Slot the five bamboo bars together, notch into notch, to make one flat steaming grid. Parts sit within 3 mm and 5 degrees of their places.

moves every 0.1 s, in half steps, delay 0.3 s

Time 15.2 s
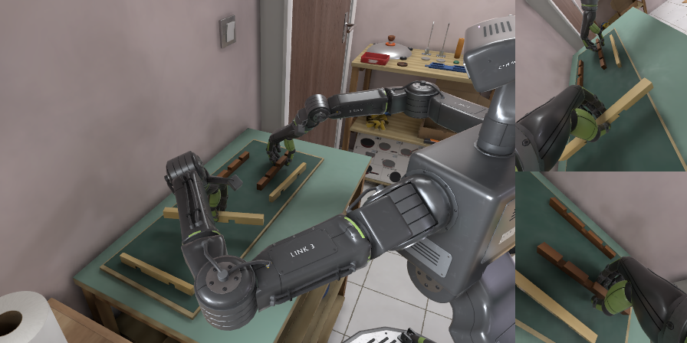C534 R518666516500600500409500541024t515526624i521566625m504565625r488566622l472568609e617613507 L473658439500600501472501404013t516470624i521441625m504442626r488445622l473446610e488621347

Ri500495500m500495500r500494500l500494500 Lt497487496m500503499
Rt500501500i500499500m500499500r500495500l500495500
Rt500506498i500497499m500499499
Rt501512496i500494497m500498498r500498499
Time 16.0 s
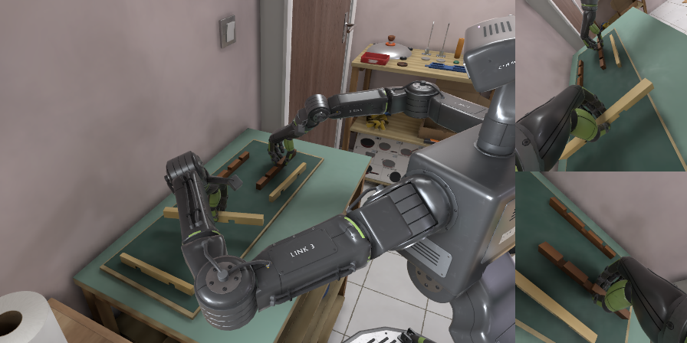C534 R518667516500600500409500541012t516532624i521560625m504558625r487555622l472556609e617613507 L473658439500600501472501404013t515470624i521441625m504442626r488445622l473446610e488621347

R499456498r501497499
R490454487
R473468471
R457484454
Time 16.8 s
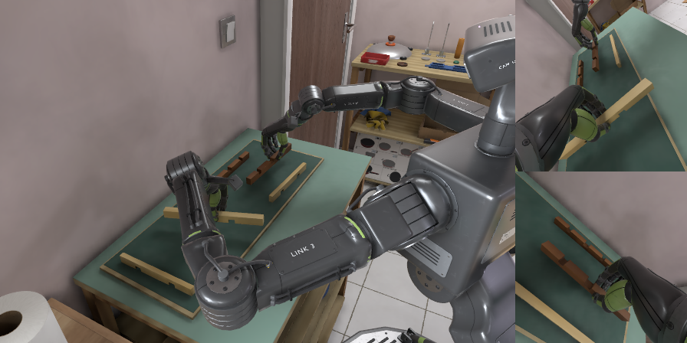C534 R511657508500600500409500541011t516532624i521559625m504557625r488554622l473555609e611608504 L473658439500600500472501404013t515470624i521441625m504442626r488445622l473446610e488621347

R485518483
R497514493
R500508496t499513496
hold
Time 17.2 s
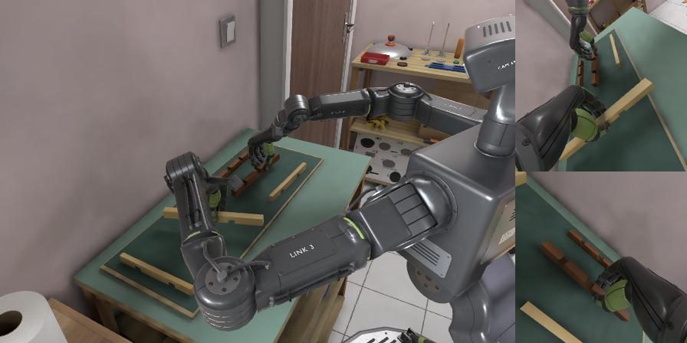C534 R502661499501600499409501541011t516532624i521559625m504557625r488554622l473555609e601609496 L473658439500600501472501404013t515470624i521441625m504442626r487445622l473446610e488621347

hold
hold
R501502502500494500500
R498506505498488501500
R497512503498490501500
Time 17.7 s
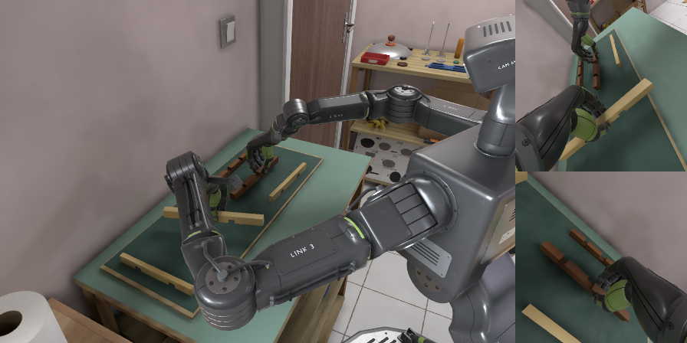C534 R501663498500600499409500541011t516532624i521559625m504557625r488554622l473555609e600611495 L473658439500600501472501404013t515470624i521441625m504442626r487445622l473446610e488621347

R500514500498494501500
R502510499
R503506501t498513496
hold
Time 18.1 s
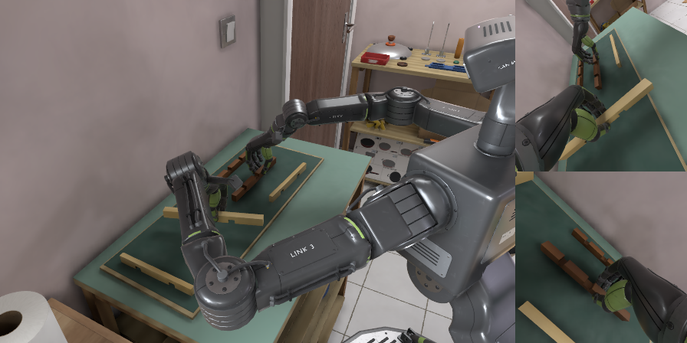C534 R500665499500600499407501536011t516532624i521559625m504557625r488554622l473555609e599612495 L473658439500600501472501404013t515470624i521441625m504442626r487445622l473446610e488621347

R504498498
hold
hold
Rt499510497i500493498m500498499r500498499
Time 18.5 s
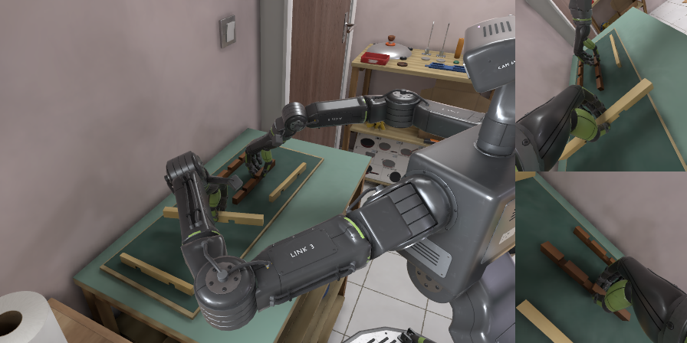C534 R500667499500600498406501534011t516532624i521559625m504557625r488554622l473555609e599614495 L473658439500600501472501404013t515470624i521441625m504442626r487445622l473446610e488621347

Rt499503499i500498499m500499499r500499500
Rt500499500i500501500m500501500r500501500l500501500
Rt500497500i500503500m500503500r500503500l500504500
Rt500496500i500505500m500505500r500504500l500506500
Rt500492500i500509500m500511500r500513500l500514500
Rt500495500i500507500
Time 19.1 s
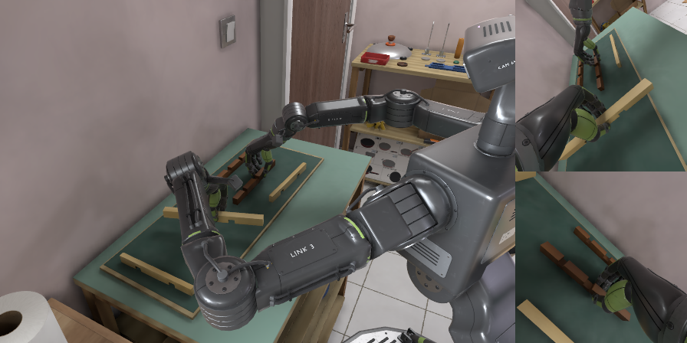C534 R500667499500600498406501534014t516530624i521561626m504558625r488555622l473556609e599614495 L473658439500600501472501404013t515470624i521441625m504442626r487445622l473446610e488621347

Rr500509500l500508500
Rl500504500
Rt500501500
L503496501
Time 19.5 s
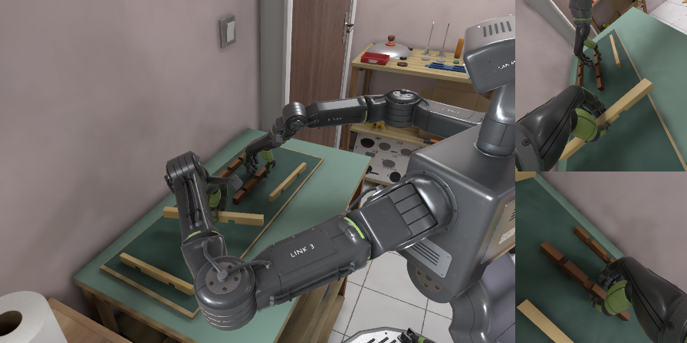C534 R500667499500600498406501534030t516524624i521569626m504569625r488568622l473569610e599614495 L473658439500600501472501404013t515470624i521441625m504442626r487445622l473446610e488621347

R504490498 L507498510500502500500
R504480498 L512498525500504500500
R503460501 L519500560500510500500
R506444508 L528500593501516502500
R516432526500504500500 L535498618501522502500
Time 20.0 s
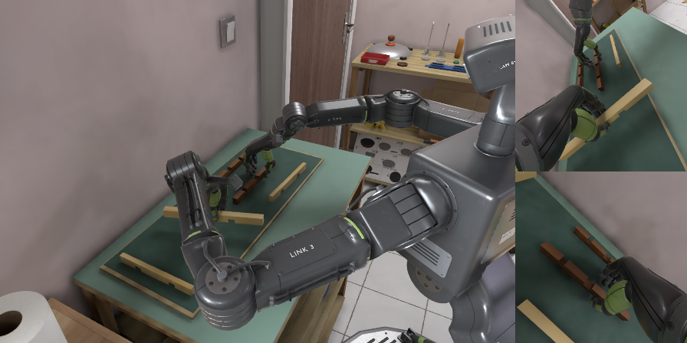C534 R500666499500600498406501534030t516524624i521570625m504570625r488570622l473572610e599613495 L473658440500600501471501404013t515470624i521441625m504442626r487445622l473446610e488622348

R529432548500510500500 L539496627501522502500
R543440573500514500500 L539496627501522502500
R554452592500518500500 L538496621502522504500
R559472598500520500500 L535496609502520504500
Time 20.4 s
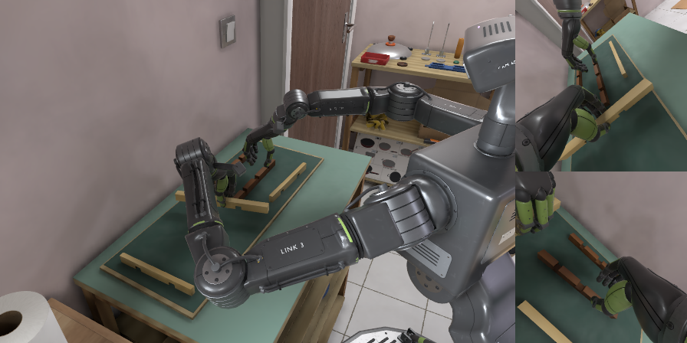C534 R501656502500600499407501536030t516525624i521570625m504570625r488570622l473572610e601608496 L478658458501600501461501408013t515470624i521441625m504442626r487445622l473446610e485634369

R555488596500518500500 L529496595501518502500
R548498586500516500500 L521498574501514502500
R542498571500514500500 L517502552501510502500
R532498551500510500500 L512504530
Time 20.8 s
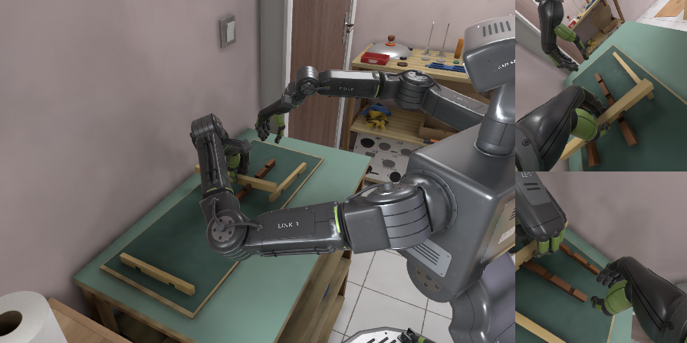C534 R511646520500600498412500547030t516525624i521570625m504570625r488570622l473572610e609603502 L486658484500600501447500415013t515470624i521441625m504442626r487445622l473446610e488637398

R523496536502506499500 L507504515503502501500
R514498520502504499500 L503502505
R508498507 L503500501
R505498502
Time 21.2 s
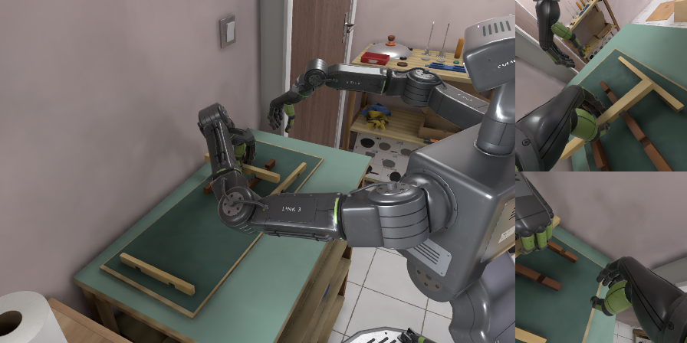C534 R520646536499600498417501556030t516525624i521570625m504570625r488570622l473572610e615603506 L489659497499600500440500420013t515470624i521441625m504442626r487445622l473446610e492634412

hold
hold
hold
L505500497504500505500
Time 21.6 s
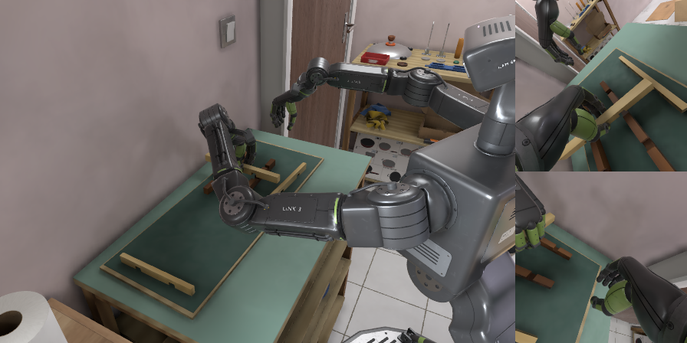C534 R522646539500600499418501557030t516525624i521570625m504570625r488570622l473572610e615603506 L489660498499600501440501420013t515470624i521441625m504442626r487445622l473446610e493634412

L506504495506498508500
L505510496t499486496i499506498m500504498r501504498e496506486
L503514497e497502495
L502512499
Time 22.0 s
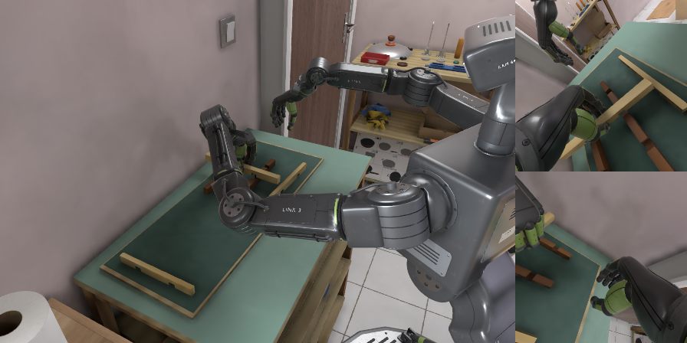C534 R522646539500600499418501557030t516525624i521570625m504570625r488570622l473572610e616603506 L489660498498600502440501420013t515470624i521441625m504442626r487445622l473446610e492635411

L504506500
L504500500
Lr501502499
hold
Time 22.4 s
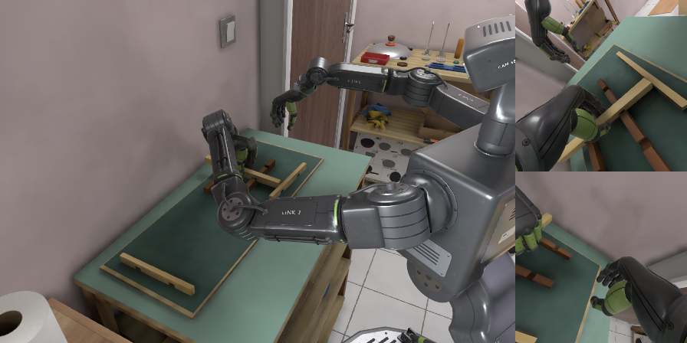C534 R522646539500600499418501557030t516525624i521570625m504570625r488570622l473572610e615603506 L489663497496600504440500420013t516470624i520441625m504443625r487445621l473446610e492636409

hold
L502490499498502496500
L500484500497504493500
L501486502494504492500
L498492501494504492500
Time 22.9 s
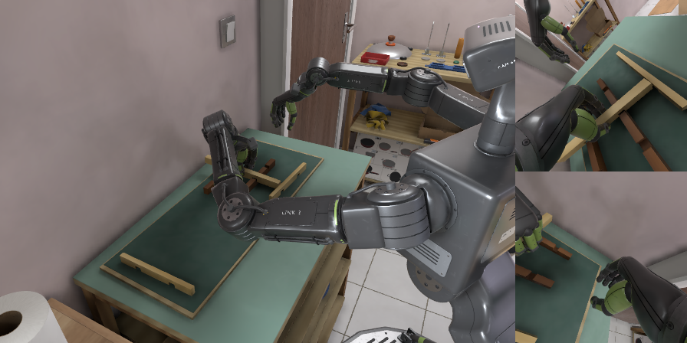C534 R522646539500600499418501557030t516525624i521570625m504570625r488570622l473572610e615603506 L489664497496600504440500420013t516470624i520441625m504443625r488445621l473446610e492636409

L500500500
L502506499
L504506498
L504504498
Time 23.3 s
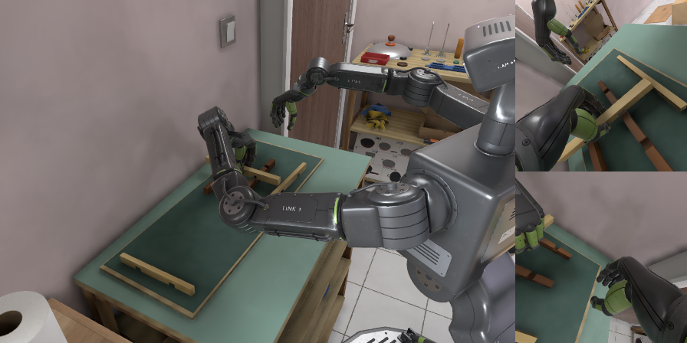C534 R522646539500600499418501557030t516525624i521570625m504570625r488570622l473572610e615603506 L489662498502600500438501421013t516470624i520441625m504443625r488445621l473446610e493634412

L502502499
Lt498486496r500501499
hold
hold
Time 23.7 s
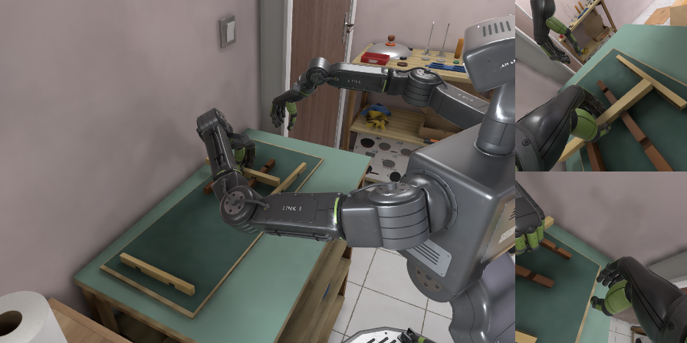C534 R522646539500600499418501557030t516525624i521570625m504570625r488570622l473572610e615603506 L489663498502600500438502422013t515470624i520441625m504443625r488445621l473446610e493635413

L504498498
L504500498499498503500
L502508499
L502514499501500502500
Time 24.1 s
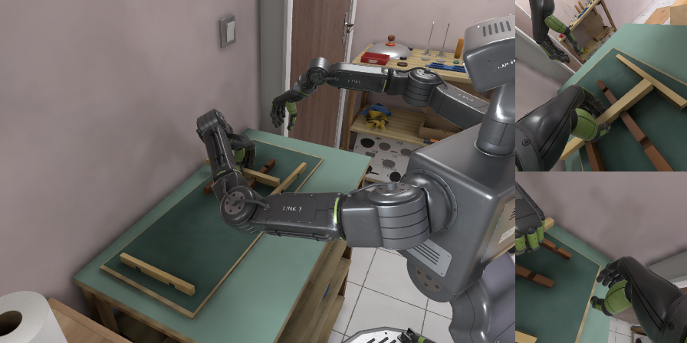C534 R522646539500600499418501557030t516525624i521570625m504570625r488570622l473572610e615603506 L489664498502600500438501422013t515470624i520441625m504442626r488444621l473446610e493635413

L504514498
L504512498
hold
hold
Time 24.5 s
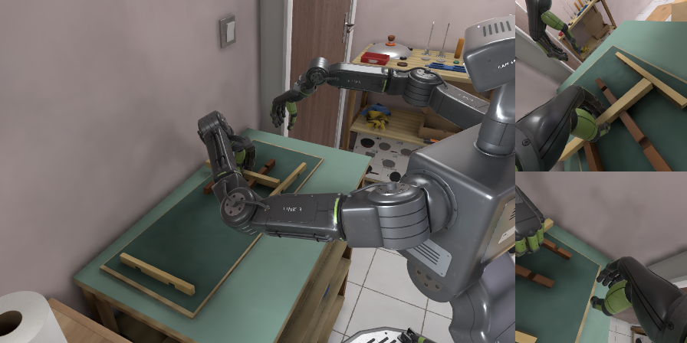C534 R522646539500600499418501557030t516525624i521570625m504570625r488570622l473572610e615603506 L489666498501600500439501421013t515470624i520440625m504442626r488444621l473446610e493636412

Lt499486496r500501500
hold
Lt499490497i500505499m500503499
Lt500496499i500502499m500501499r500500499
Lt500501500i500499500m500499500r500499500l500499500
Lt500503500i500497500m500497500r500497500l500496500
Lt500505500i500495500m500495500r500495500l500494500
Lt500509500i500490500m500488500r500491500l500487500
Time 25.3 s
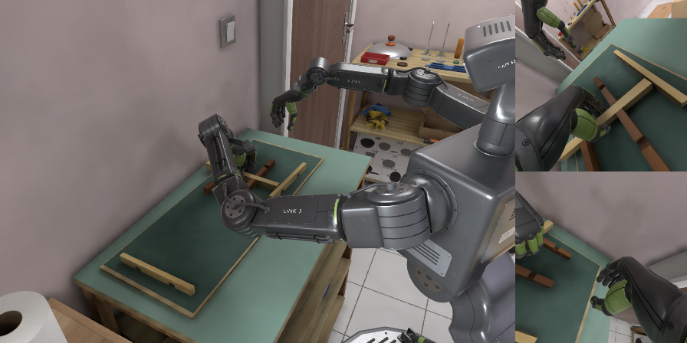C534 R522646539500600499418501557030t516525624i521570625m504570625r488570622l473572610e615603506 L489667498501600500438501421015t515470624i520440625m504442625r488444621l473446610e493637412

Lt500504500i500492500m500490500r500490500
Lm500494500r500491500l501492500
Ll500494500
L502498499t500499500
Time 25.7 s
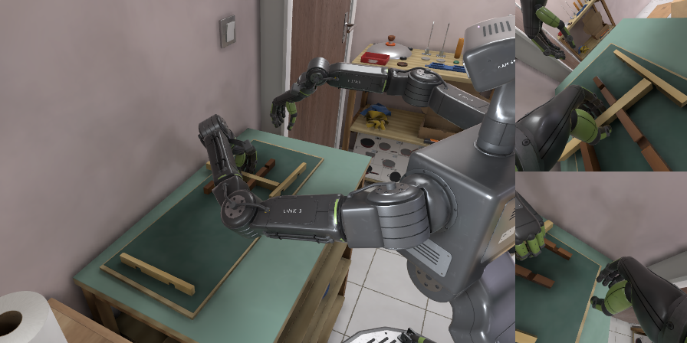C534 R522646539500600499418501557030t516525624i521570625m504570625r488570622l473572610e615603506 L489668498501600500438501421027t515476624i520434626m504435625r488438621l473438610e493637412

L502496499
L502490499
L504480498
L504468498
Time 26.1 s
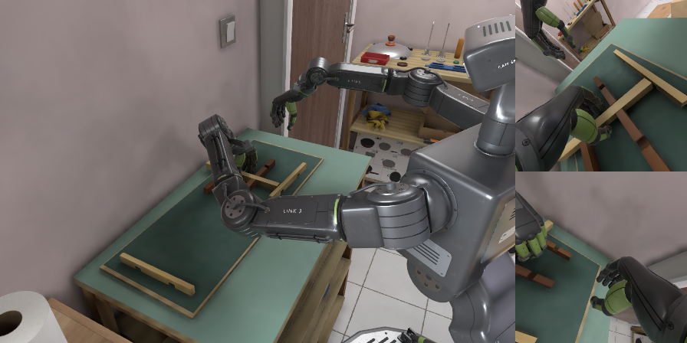C534 R522646539500600499418501557030t516525624i521570625m504570625r488570622l473572610e615603506 L489668498501600500438501421033t515477624i520429626m504429625r488429621l473428610e493637412

L499458494
L490464474
L479478450
L465490419500498500500
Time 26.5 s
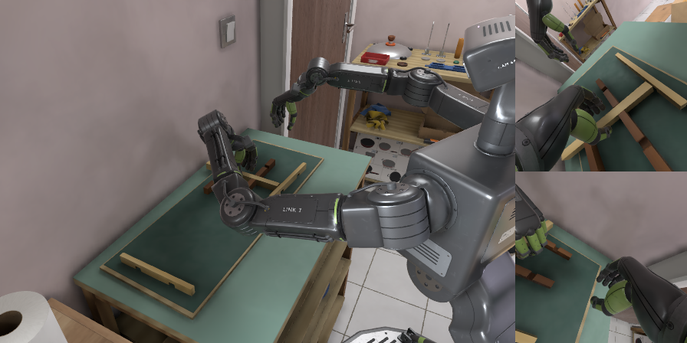C534 R522646539500600499418501557030t516525624i521570625m504570625r488570622l473572610e615603506 L489663497501600500438501421033t515477624i520429626m504429625r488429621l473428610e493636412

L455494398
L450498387500498500500
L450498387e479492402
L448498383498498501500
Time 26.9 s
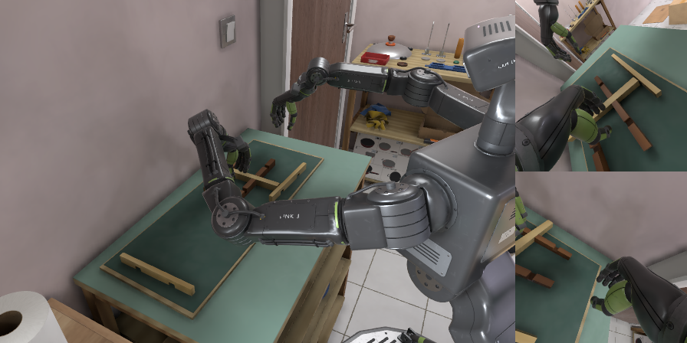C534 R522646539500600499418501557030t516525624i521570625m504570625r488570622l473572610e615603506 L484659488501600501439501421033t515477624i520429626m504429625r488429621l473428610e489635403

L448498383
L449498385497498499500
L447498386
L446498384500498500500
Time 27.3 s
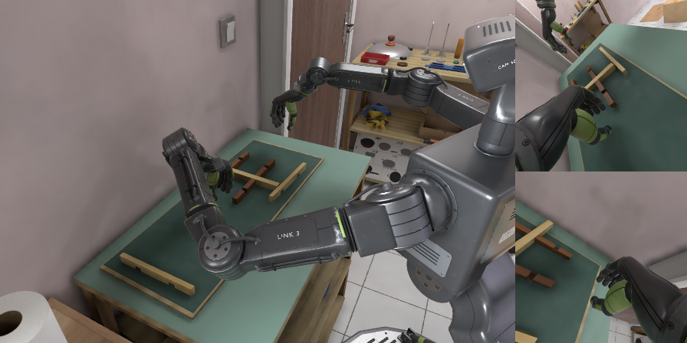C534 R522646539500600499418501557030t516525624i521570625m504570625r488570622l473572610e615603506 L471659460500600501440500420033t515477624i520429626m504429625r488429621l473428610e485634381

L449498385500498500500
L450496387
L452498392498498501500
L456498399
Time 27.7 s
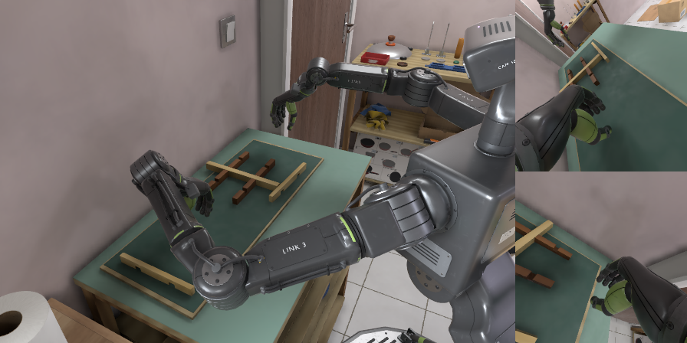C534 R522646539500600499418501557030t516525624i521570625m504570625r488570622l473572610e616603506 L460659435500600501441501419033t515477624i520429626m504429625r488429621l473428610e485630361

R502498499 L461498410
L468498427
L478498442497498499500
L485496458
